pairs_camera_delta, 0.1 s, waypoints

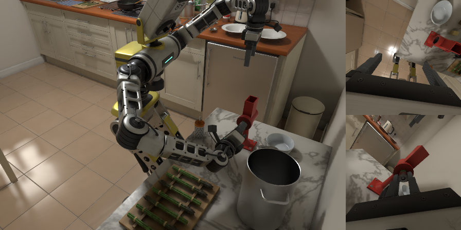R 260 47 970, 56 -50 66, 42 -52 -75, 23. L 326 -242 1080, 1 81 58, -42 53 -73, 110. Base. Camera 1539, -1 -81 -58

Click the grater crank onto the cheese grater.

R: position x=+10 y=-10 z=+12 rotation rx=+0.2 ry=+0.1 rz=-0.2 grip=-23 | L: position x=+1 y=+0 z=+1 rotation rx=+0.0 ry=+0.0 rz=+0.0 | base forward=+0 left=+0 turn_left=+0.0
